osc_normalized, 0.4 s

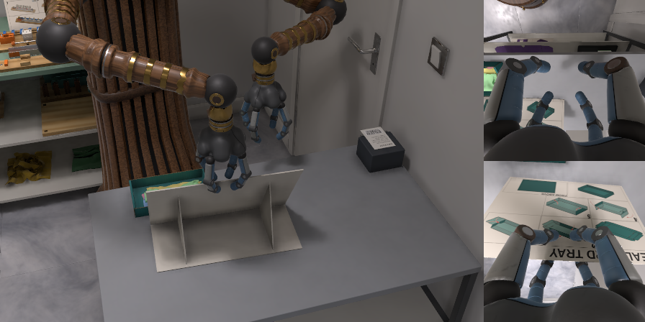R 794 -106 248, -2 1 -100, 86 51 -1, 43, tips 0 -29 178, 28 0 178, -2 34 178, -33 1 179. L 533 191 137, 8 -2 -100, -50 86 -6, 80, tips 0 50 179, 50 0 179, 0 -50 179, -50 0 179. Base. Camera 1887 -675 1296, -68 39 -62, 50 86 -1

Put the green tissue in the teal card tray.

[0.031, -0.007, 0.050, -0.008, -0.016, 0.000, 0.53, 0.000, -0.006, 0.000, 0.000, 0.000, 0.000, -0.001, -0.039, 0.004, 0.014, -0.003, 0.002, 0.000, 0.000, 0.000, 0.000, 0.000, 0.000, 0.18, 0.000, 0.000, 0.000, 0.000, 0.000, 0.000, 0.000, 0.000, 0.000, 0.000, 0.000, 0.000, 0.000, 0.000, 0.000]
